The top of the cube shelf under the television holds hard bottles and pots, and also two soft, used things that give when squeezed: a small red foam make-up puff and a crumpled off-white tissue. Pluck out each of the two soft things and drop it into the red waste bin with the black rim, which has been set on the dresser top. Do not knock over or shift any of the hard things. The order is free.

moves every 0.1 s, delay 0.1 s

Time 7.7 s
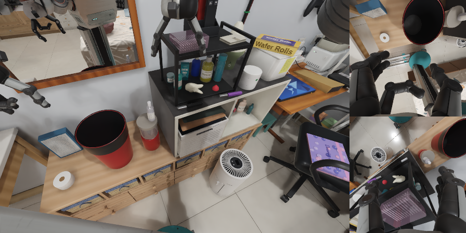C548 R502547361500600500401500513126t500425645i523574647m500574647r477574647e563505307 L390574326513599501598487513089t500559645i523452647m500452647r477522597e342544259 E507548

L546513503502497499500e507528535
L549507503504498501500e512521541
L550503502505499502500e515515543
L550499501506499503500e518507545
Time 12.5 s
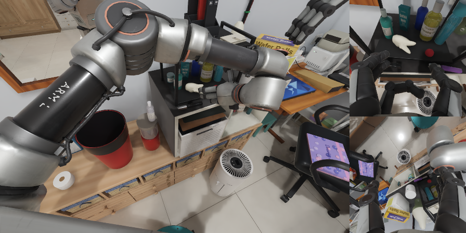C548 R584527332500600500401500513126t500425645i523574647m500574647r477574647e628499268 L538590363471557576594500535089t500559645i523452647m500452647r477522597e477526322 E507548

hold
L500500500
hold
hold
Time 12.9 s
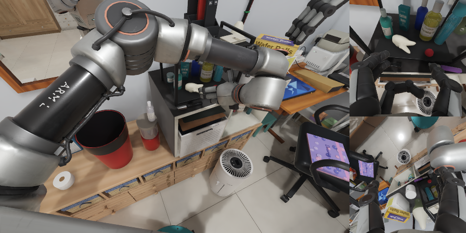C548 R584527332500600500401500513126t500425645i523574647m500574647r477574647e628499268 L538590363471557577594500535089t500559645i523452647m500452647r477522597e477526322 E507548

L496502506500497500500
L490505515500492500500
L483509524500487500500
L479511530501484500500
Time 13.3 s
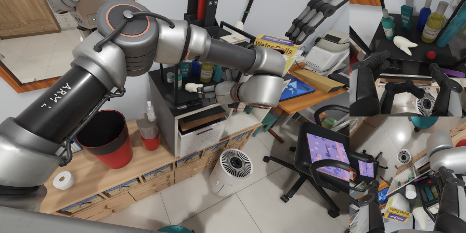C548 R584527332500600500401500513126t500425645i523574647m500574647r477574647e627499268 L536591366467557575591500541089t500559645i523452647m500452647r477522597e477528323 E507548

L477511532501482500500
L478511531500483500500
L481510527500488500500
L483509521501493500500
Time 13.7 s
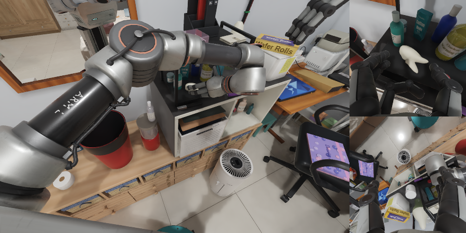C548 R584527332500600500401500513126t500425645i523574647m500574647r477574647e627499268 L526596379449557564578500563089t500559645i523452647m500452647r477522597e479536324 E507548

L488507514501496500500
L492506509
hold
hold
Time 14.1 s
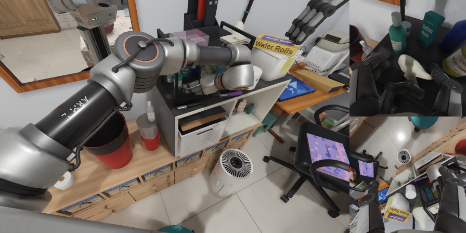C548 R584527332500600500401500513126t500425645i523574647m500574647r477574647e628499268 L520600386444557560573500569089t500559645i523452647m500452647r477522597e479540325 E507548

hold
hold
Lt500477500i500517500m500517500
Lt500468501i500513502m500513502
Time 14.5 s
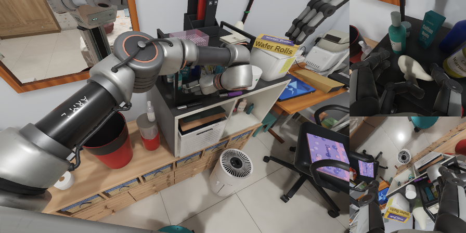C548 R584527332500600500401500513126t500425645i523574647m500574647r477574647e627499268 L520600386444557560573500568089t500559645i523452647m500452647r477522597e478540325 E507548

Lt500469500i500517500m500517500
Lt500474499i500516499m500516499
Lt500475497i500517498m500517498
Lt500476496i500515498m500516498
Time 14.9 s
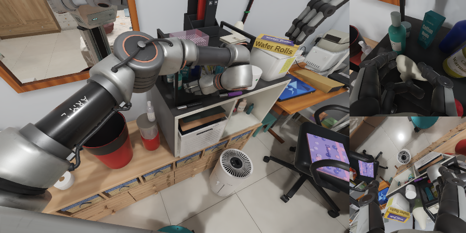C548 R584527332500600500401500513126t500425645i523574647m500574647r477574647e628499268 L520600386444557560573500568046t500532646i523468648m500468648r477522597e478540325 E507548

Lt500479495i500515497m500516497
Lt500485496i500514497m500516497
Li500514496m500517496
Li500511497m500517496
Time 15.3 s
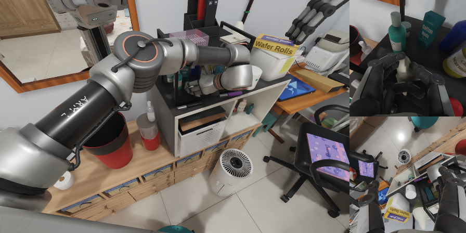C548 R584527332500600500401500513126t500425645i523574647m500574647r477574647e628499268 L520600386444557560573500568017t500511644i523488645m500476648r477522597e478540325 E507548

Lm500517495
Lm500518495
Lm500518494
hold
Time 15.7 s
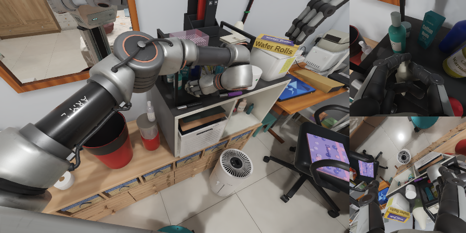C548 R584527332500600500401500513126t500425645i523574647m500574647r477574647e628499268 L520600386444557560573500568013t500510644i523498642m500479648r477522597e478540325 E507548

L499501501m500518494
hold
hold
Lm500518494
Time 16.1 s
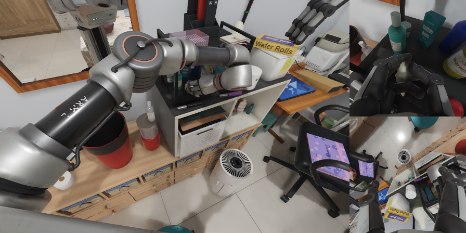C548 R584527332500600500401500513126t500425645i523574647m500574647r477574647e628499268 L520600387444557560573500568012t500510644i523499642m500481648r477522597e478540325 E507548

hold
hold
L503495496m500518493
L507491490500502500500
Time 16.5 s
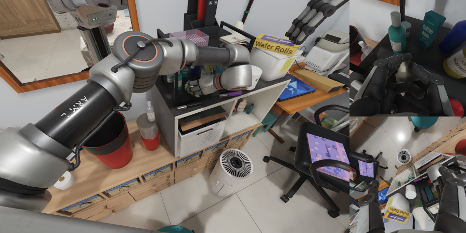C548 R584527332500600500401500513126t500425645i523574647m500574647r477574647e627499268 L520600387444557560573500568011t500510644i523499642m500481648r477522597e478540325 E507548

L513490480500507500500
L518490473500511500500
L517491474500510500500
L514493479500507500500
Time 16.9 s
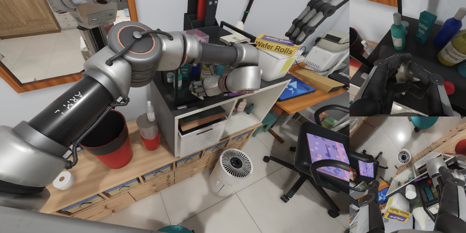C548 R584527332500600500401500513126t500425645i523574647m500574647r477574647e627499268 L525596379450557566579499561011t500510644i523499642m500481648r477522597e478535324 E507548

L508496488499504500500
R500500501
hold
hold
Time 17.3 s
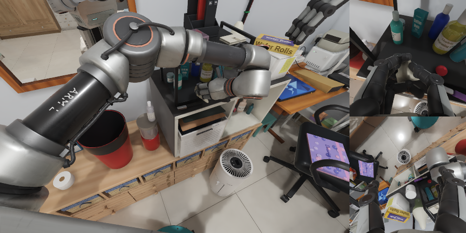C548 R584527332500600500401500513126t500425645i523574647m500574647r477574647e627499268 L529594373455557569584500555011t500510644i523499642m500481648r477522597e478532323 E507548

L498499488499501499500
L495498473497503498500
L488497461496505498500
L480497454495506497500
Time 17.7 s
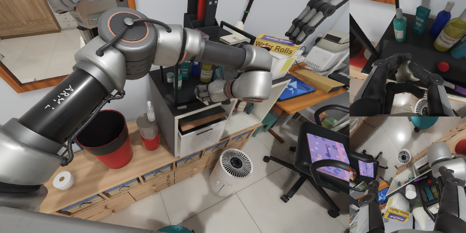C548 R584527332500600500401500513126t500425645i523574647m500574647r477574647e627499268 L528593367457559569585500553011t500510644i523499642m500481648r477522597e475529324 E507548

L470497455494508497500e468473504
L461499460493508498500e462471503
L454500468493508498500
L449502475494508498500
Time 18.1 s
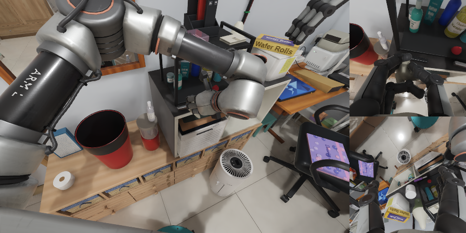C548 R584527332500600500401500513126t500425645i523574647m500574647r477574647e627499268 L516593349468566568591500542011t500510644i523499642m500481648r477522597e461519326 E507548

L446504482495507499500
L445506487495506499500
L445508492495504499500
L445511497495501499500
